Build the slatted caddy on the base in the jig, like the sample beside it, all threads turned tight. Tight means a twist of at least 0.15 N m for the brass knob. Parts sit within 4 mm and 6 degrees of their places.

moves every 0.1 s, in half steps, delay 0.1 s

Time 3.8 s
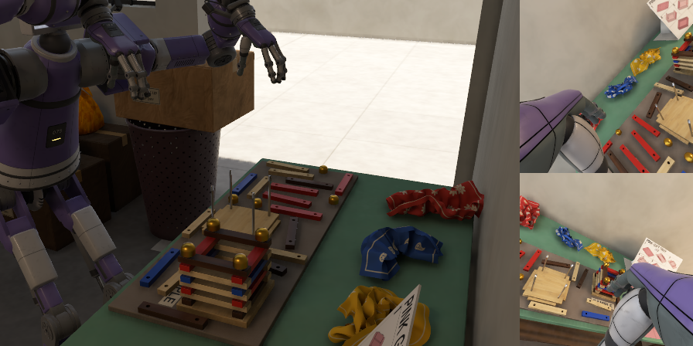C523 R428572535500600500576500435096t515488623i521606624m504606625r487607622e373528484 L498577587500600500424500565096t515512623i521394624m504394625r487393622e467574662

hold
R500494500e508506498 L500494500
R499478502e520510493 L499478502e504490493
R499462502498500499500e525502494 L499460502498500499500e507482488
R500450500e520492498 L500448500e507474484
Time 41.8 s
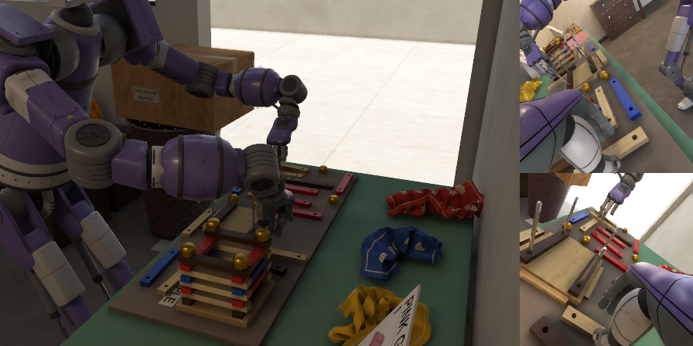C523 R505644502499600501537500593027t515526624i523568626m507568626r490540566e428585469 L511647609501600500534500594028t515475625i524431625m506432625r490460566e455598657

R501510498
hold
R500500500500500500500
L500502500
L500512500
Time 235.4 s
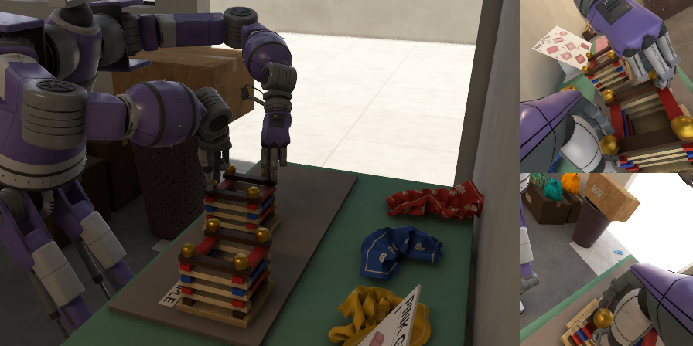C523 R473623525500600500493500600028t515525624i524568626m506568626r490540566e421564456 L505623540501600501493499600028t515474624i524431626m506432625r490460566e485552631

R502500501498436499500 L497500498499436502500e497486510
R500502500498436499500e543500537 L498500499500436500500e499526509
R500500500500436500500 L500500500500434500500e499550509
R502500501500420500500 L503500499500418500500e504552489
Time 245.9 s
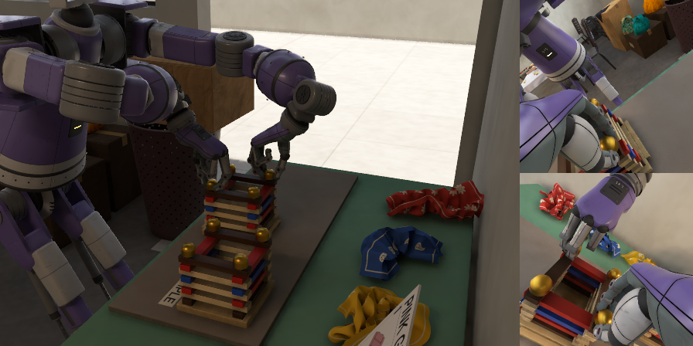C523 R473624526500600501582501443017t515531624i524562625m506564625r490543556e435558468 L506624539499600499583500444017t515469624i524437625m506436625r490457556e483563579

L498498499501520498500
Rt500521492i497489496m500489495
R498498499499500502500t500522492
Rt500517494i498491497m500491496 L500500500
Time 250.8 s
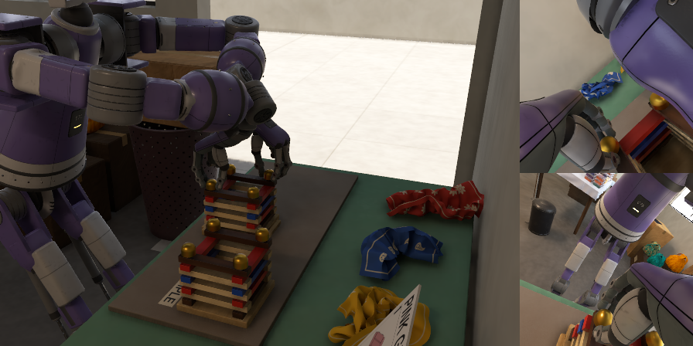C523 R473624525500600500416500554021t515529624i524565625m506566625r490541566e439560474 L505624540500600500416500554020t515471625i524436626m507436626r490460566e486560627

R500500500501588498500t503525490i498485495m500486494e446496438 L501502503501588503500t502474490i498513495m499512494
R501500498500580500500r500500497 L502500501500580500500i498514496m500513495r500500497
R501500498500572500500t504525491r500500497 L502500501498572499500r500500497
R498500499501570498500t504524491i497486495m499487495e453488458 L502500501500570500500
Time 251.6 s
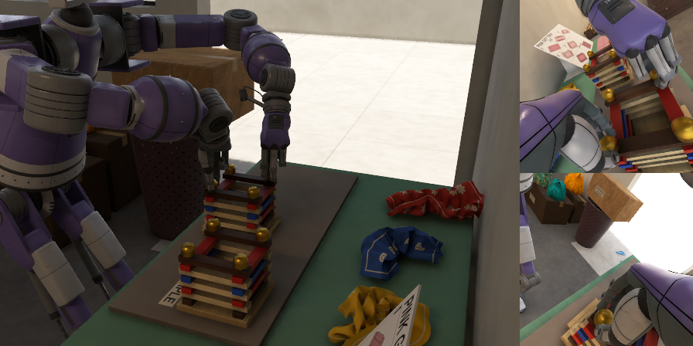C523 R473624525499600499515501599017t515531624i525563625m506563625r490541559e418554454 L505624540500600500515499599017t516469624i525437625m506437625r490459559e486559629

R501500498501562498500e482450491 L502500501500562500500
R501500498501562498500r500501498 L500500500500562500500e509514450
R498500499500560500500 L501500498500560500500r500499498
R498500499500554500500e500474507 L501500498500556500500
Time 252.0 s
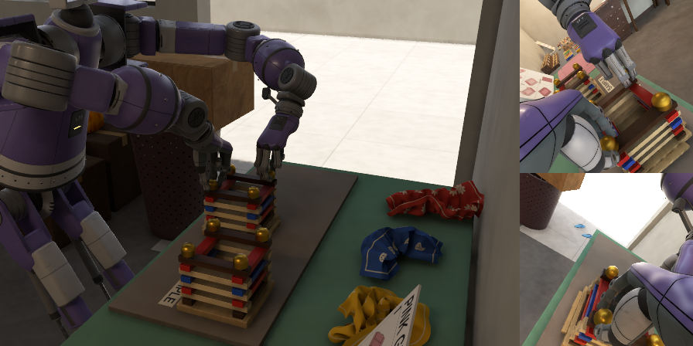C523 R473624525500600499554501584017t515531624i525563625m506563625r490542557e416546453 L505624540500600500553500585017t516469624i524437625m506437625r490458557e487563622

R497500501500554500500 L501500498501554498500
R499500502500556500500 L501500498501554498500
R500500500500570500500 L501500498501570498500
R500500500500592500500e528546512 L501500498501592498500e494498396
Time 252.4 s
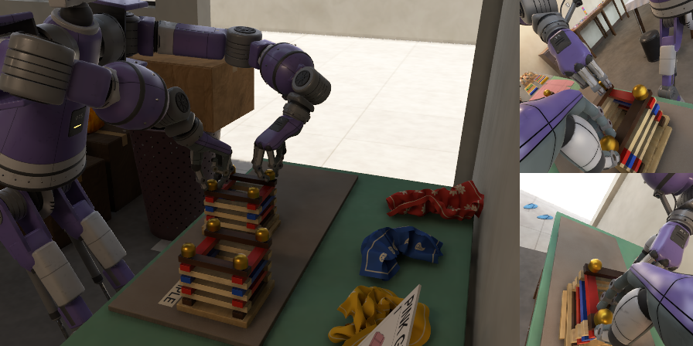C523 R472624525499600500582501557017t515531624i524563625m506563625r490542556e416546453 L505624540500600499582500557017t516469624i524437625m506437625r490458556e488564610

R500500500500606500500 L501500498501604498500
R502498501500612500500e571532552 L501500498501610498500
R502498501500610500500 L501500498501610498500
R502498501498610499500e578528577 L499500497501612498500e475486425
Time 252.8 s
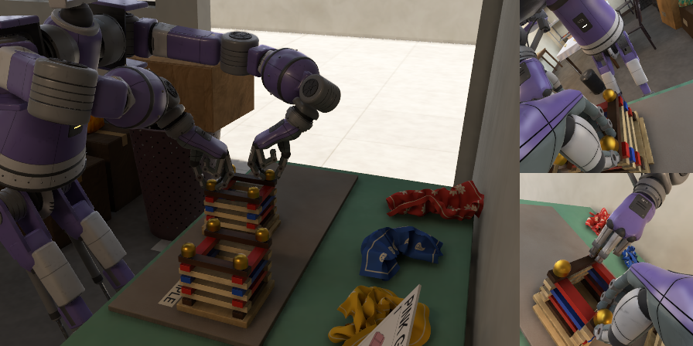C523 R472624525499600500599501487017t515531624i524563625m506563625r490542556e425555459 L505624539500600499599500488017t516469624i524437625m506437625r490458556e486564588

R499498502498578499500 L499500497504578498500
R499498502498536499500 L500500500504536498500t500475490r500499500
L500498500
hold
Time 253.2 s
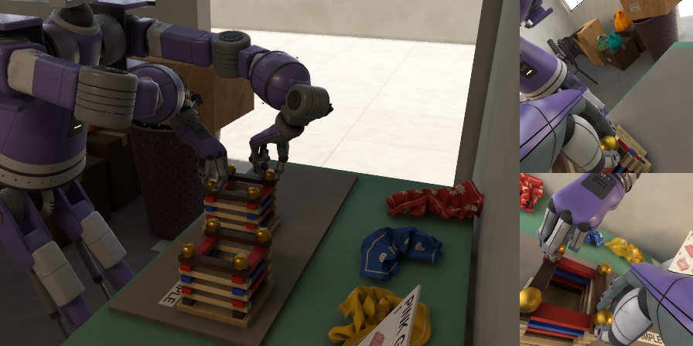C523 R472624526500600500577500436017t515531624i524563625m506563625r490542556e436560470 L505624539499600500577501437017t517469624i524437625m506437625r490457556e482563578

Rt504523492i497487496m500490496r500501500 Lt500477492i497512496m499511495
Rt502511497i499494498m500495498 Lt500489497i499505498m500505498
R500496500500498500500t500499500i501500500m500501500r500499500 L500498500498498499500t501500500i501500500m501500500
R501496498500468500500i500501500r500499500 L500498500498468499500t500501500i500499500m501499500
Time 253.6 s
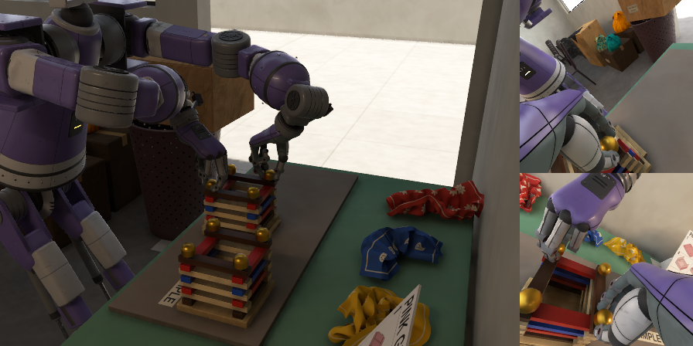C523 R472624526500600500577500436017t515530624i524563625m506563625r490543556e436560470 L505624539500600500577500436018t516469624i524437625m506437625r490457556e482562578

R501498498500424500500t500499500i500502500m500501500e451472445 L500498500500424500500t500502500i500499500m500499500
R498500499499396502500t500499500i500503500m500502500 L502500501500396500500t500502500i499498500m499498500
R498500499499388502500t499498500i500503500m500503500e419468429 L502500501500388500500t500503500i500497500m499497500e526504593
R498500499502390501500 L501500503499392502500i500497500
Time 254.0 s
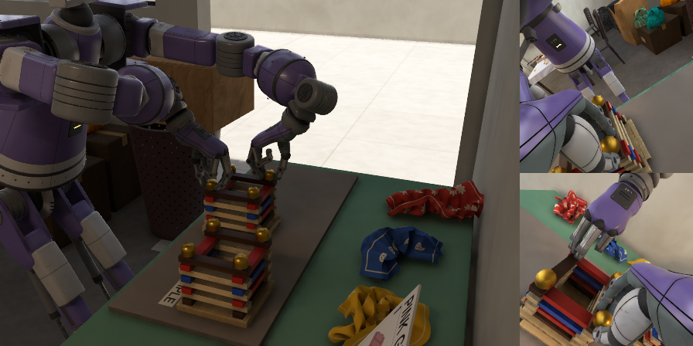C523 R473623525499600499597500478022t515527624i525565625m506565625r490542556e427555461 L505624539501600500598499478023t516472624i525434626m506434626r490457556e485564585

R498500499502392501500e443462463 L501500503499394502500
R498500499503406499500t500499500m500501500r500499504e469444486 L499500502499406502500r500501502
R500498500503432499500i499501500r500499505 L499498502497432501500i499500500r500501505
R501498498502446501500r500498506 L499500502497448501500r500501505e498492562
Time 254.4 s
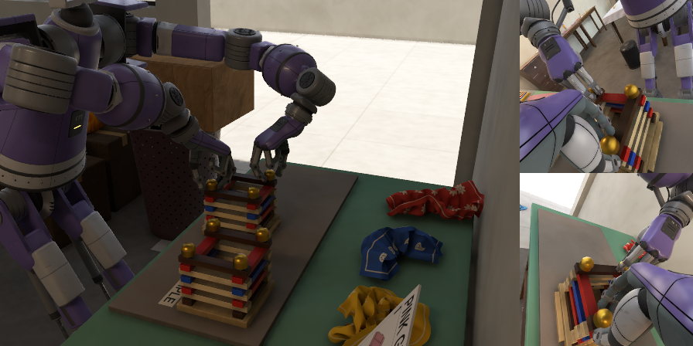C523 R472624525499600499586501551026t514526624i525567625m506567625r490542557e416547453 L506624539500600501586499551028t516474624i525432626m506431626r490457556e488564607

R501498498502450501500r500499506 L499500502498452499500t499500500r500501505
R504500498500454500500e510482511 L499500502500452500500r500501505
R503502499498450499500r500500503e503530495 L499502502500448500500r500501504
R500502500500446500500r500500502e498568485 L500500500500448500500r500501503
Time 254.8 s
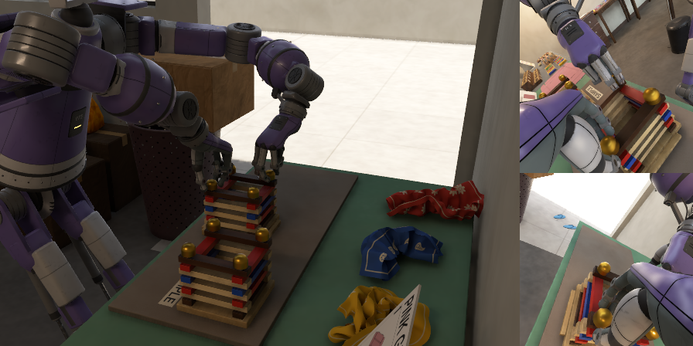C523 R473623525500600499561501579027t515525624i524568625m506568625r490540564e418538456 L505623540500600500561499580028t515475624i524432626m506431626r490459563e488563619

R498502499502444501500e498584485 L498502499499446502500r500501502
R500498500502442501500e505576496 L500498500498444499500e494472538
R500500500500440500500 L499500502500442500500
R500498500500436500500 L500498500500436500500e493456524
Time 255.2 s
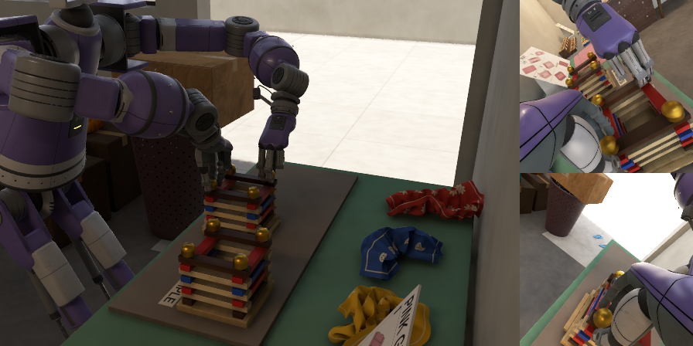C523 R473624525499600500525500597027t515525624i524568625m506568625r490540566e418554453 L505624540500600501525499597028t515475624i524432626m506431626r490460566e486559628

R500502500500436500500 L499502502500434500500
R502500501500434500500 L497500501500436500500
R502500501500436500500 L496500500499438502500e497496510
R502500501498438499500 L498500499499438502500e498534511
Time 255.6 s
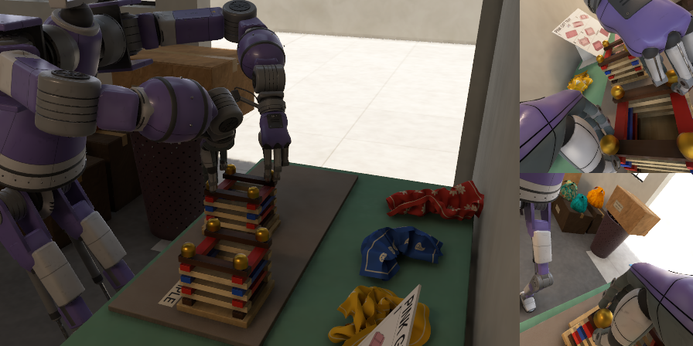C523 R473623525500600500478500597027t515525624i524568625m506568625r490540566e425560459 L505624540501600501478499598028t515475624i524432626m506431626r490460566e485550631

R502500501498432499500 L501500498500430500500e501558503
R500502500498416499500 L503500499500412500500
R500502500500410500500e552498561 L503498499499408497500
R502500501500442500500 L503496499499440497500
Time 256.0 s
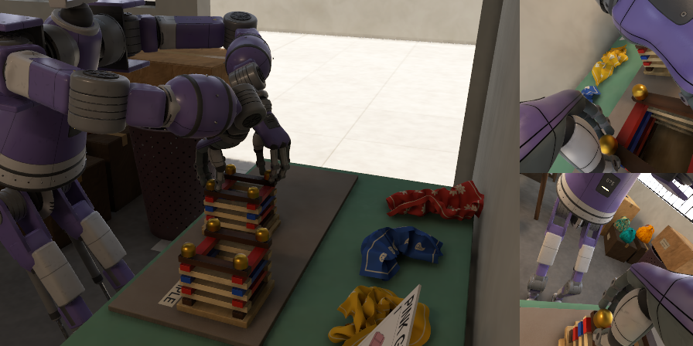C523 R473623525500600500431500572027t515525624i524568625m506568625r490540566e435561469 L505624540499600501431499573028t515475624i524432626m506431626r490460566e485559631

L501500498
hold
hold
L500500500500500500500
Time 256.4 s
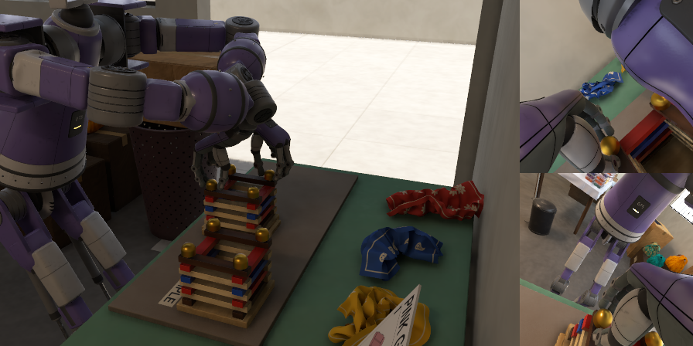C523 R473623525500600500415500553027t515525624i524568625m506568625r490540566e439561474 L505623540500600500415500552028t515475624i524432626m506431626r490460566e486560627

Rt500501500i500499500m501499500 Lt500499500i500501500m500502500
Rt500505500i500495500m501495500 L500500500t500495500i500506500m500506500
R499502497 L500502500
Rt500505500i500495500m500494500 L499504502t500495500i500506500m500506500
R501502498t501500500i500499500m500498500 Lt500499499i500502499m500502499
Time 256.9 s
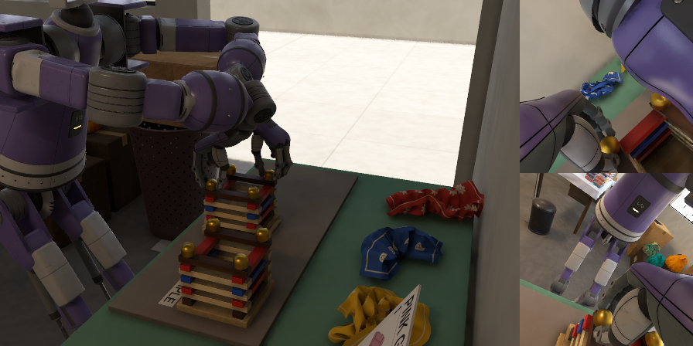C523 R473623525500600500415500553021t514529624i524565626m507565626r490540566e439561474 L505624540500600500415500552021t515471625i524435626m506436626r490460566e486560627

R501502498499526502500t501510497i499494498m499494497r500500499 L500504500500528500500t501489497i499507498m500506497r500500498
R501504498500568500500t502520493i498489496m499489495r500500497 L499504502502570501500t502479493i498512496m500511495r500500497
R499502497500588500500t503526490i498486495m499486493e448498439 L499502502502588501500t502474490i498514495m500513494e489470533
R499500497500584500500r500500497 L499502502500582500500r500500497
